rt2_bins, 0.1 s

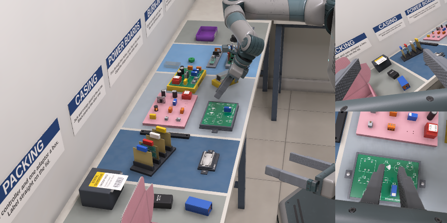R 549 -84 874, 51 -10 -86, -19 -98 1, 27. L 380 593 1038, 82 -57 -7, -57 -77 -28, 128. Base. Camera 549 1652 1871, 11 -84 -53, -99 -8 -7

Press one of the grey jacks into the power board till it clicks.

0 146 133 129 128 128 128 202 128 128 128 128 128 128 0 128 128 128
